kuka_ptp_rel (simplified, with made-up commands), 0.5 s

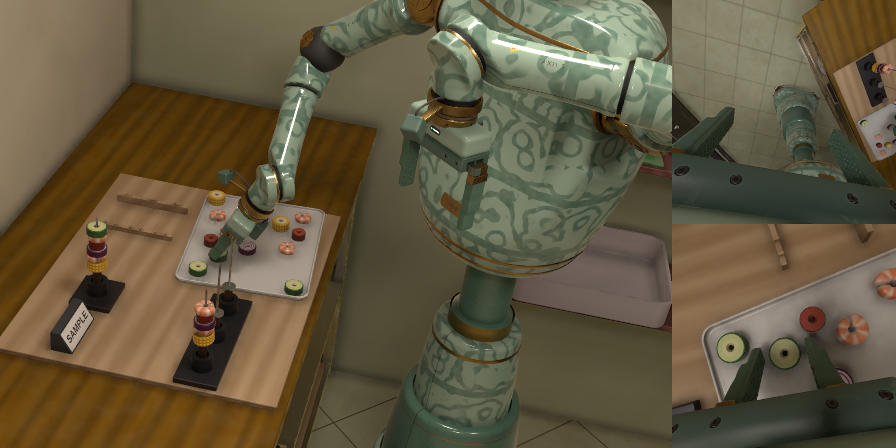R joints 15 55 -68 87 27 -66 -47, 318 -447 46, 31 -39 -87, -78 -63 1, 48. L joints 128 43 -112 104 151 -107 90, 410 211 560, 0 0 -100, 0 -100 0, 110. Torso joints 601. Base. Camera 1271 1033 1254, -54 -64 -54, -80 58 12

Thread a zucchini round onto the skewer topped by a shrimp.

R: PTP_REL {A1 -0.04, A2 -1.49, A3 -0.32, A4 -2.67, A5 -1.46, A6 1.83, A7 -0.24}
R: GRIP(37.8)
